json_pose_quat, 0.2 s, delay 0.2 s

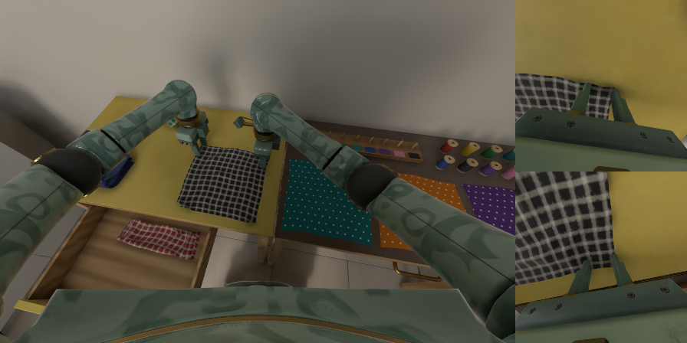R 538 -23 775, 0 0 -100, 98 -21 0, 37. L 588 199 777, 0 0 -100, 96 -29 0, 37. Base. Head 0 58. Camera 157 0 1305, 53 0 -85, 0 -100 0
{"right": {"position": [0.538, -0.023, 0.775], "rotation": [0.002, 0.778, 0.628, 0.000], "gripper": 0.037}, "left": {"position": [0.588, 0.199, 0.777], "rotation": [0.000, -0.802, -0.597, 0.002], "gripper": 0.037}, "base": [0.000, 0.000, 0.000], "head": [-0.001, 1.011]}

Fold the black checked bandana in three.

{"right": {"position": [0.538, -0.023, 0.769], "gripper": 0.034}, "left": {"position": [0.589, 0.199, 0.770], "rotation": [0.000, -0.803, -0.596, 0.001], "gripper": 0.036}}
